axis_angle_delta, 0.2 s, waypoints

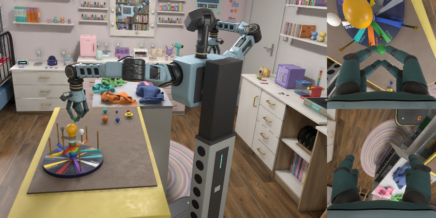R 354 -442 371, 0 0 -100, 0 100 0, 112, tips 19 -66 131, 19 66 131, -19 66 131, -19 -66 131. L 242 607 201, 0 -1 -100, 95 31 0, 17, tips 18 16 131, 19 -17 131, -19 -6 129, -19 6 129. Base. Camera -1008 1180 766, 70 -62 -36, -65 -76 5

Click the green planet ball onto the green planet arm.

right position: 0.0 0.0 0.0; index: 0.0 0.0 0.0; middle: 0.0 0.0 0.0
left position: -0.2 0.3 0.1; rotation: 0.18 0.27 0.95 0.9; gripper: 0.2; thumb: 0.0 -0.7 -0.2; index: -0.2 1.3 -0.5; middle: 0.0 0.4 -0.2; ring: 0.0 -0.5 -0.2
base: 0.0 0.0 0.0
